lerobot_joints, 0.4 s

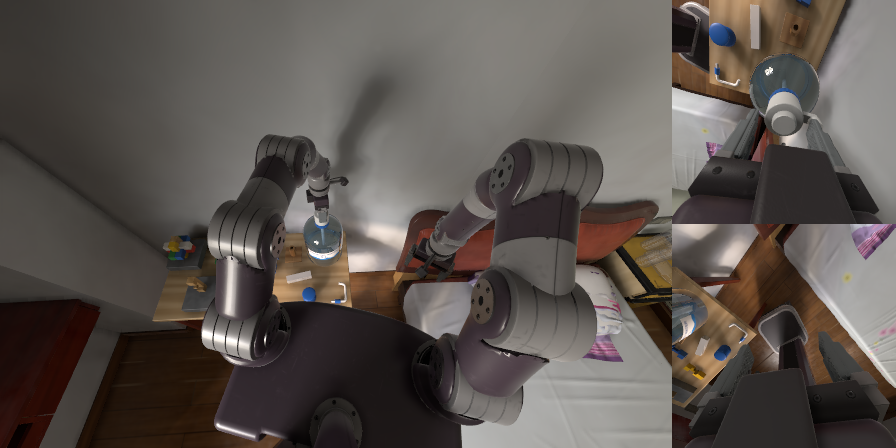R joints 0 24 28 118 -1 11 20, 356 -190 1087, -1 0 -100, -32 -95 0, 94. L joints -1 42 34 66 0 37 113, 524 183 1057, 0 0 -100, 93 37 0, 70. Torso joints 932. Base. Camera 12 15 1795, 53 12 -84, 21 -98 0
{"right_j1.pos": 0.2, "right_j2.pos": 24.1, "right_j3.pos": 27.7, "right_j4.pos": 117.6, "right_j5.pos": -1.0, "right_j6.pos": 10.8, "right_j7.pos": 19.7, "right_grip.pos": 100, "left_j1.pos": -0.8, "left_j2.pos": 42.3, "left_j3.pos": 34.4, "left_j4.pos": 66.0, "left_j5.pos": -0.4, "left_j6.pos": 37.0, "left_j7.pos": 112.9, "left_grip.pos": 74, "t1.pos": 932.0, "forward.pos": 0.0, "left.pos": 0.0, "turn_left.pos": 0.0}

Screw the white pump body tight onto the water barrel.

{"right_j1.pos": 0.2, "right_j2.pos": 24.1, "right_j3.pos": 27.7, "right_j4.pos": 117.6, "right_j5.pos": -0.9, "right_j6.pos": 10.8, "right_j7.pos": 19.6, "right_grip.pos": 100, "left_j1.pos": -0.9, "left_j2.pos": 44.5, "left_j3.pos": 34.5, "left_j4.pos": 64.9, "left_j5.pos": -0.6, "left_j6.pos": 35.7, "left_j7.pos": 153.0, "left_grip.pos": 74, "t1.pos": 932.0, "forward.pos": 0.0, "left.pos": 0.0, "turn_left.pos": 0.0}
